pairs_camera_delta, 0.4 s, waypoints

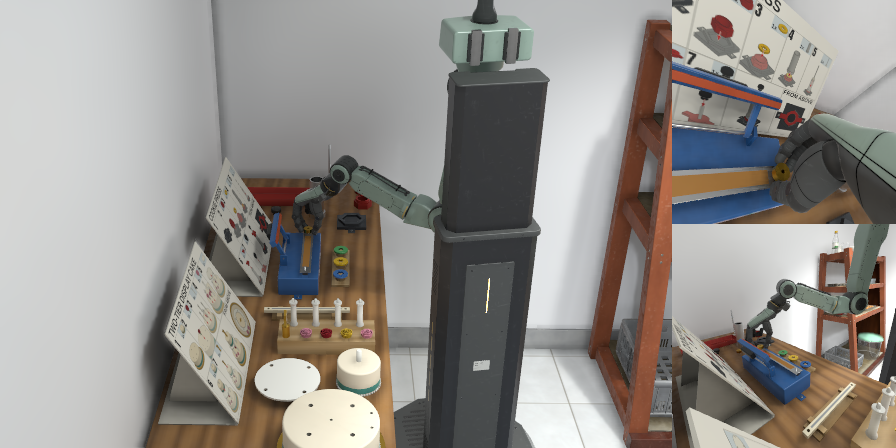R -86 13 2691, 0 88 47, -81 -28 52, 25, tips 19 34 149, 31 79 150, 8 78 150, -13 49 80. Base. Camera 1388, 0 -88 -48

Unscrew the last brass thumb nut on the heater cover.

position x=-3 y=+2 z=-3 rotation rx=+0.3 ry=-0.6 rz=-0.4 grip=+3 thumb thumb_x=+0 thumb_y=-3 thumb_z=+0 index index_x=+0 index_y=+1 index_z=+0 middle middle_x=+0 middle_y=+3 middle_z=+0 ring ring_x=+0 ring_y=+0 ring_z=-1 | base forward=+0 left=+0 turn_left=+0.0
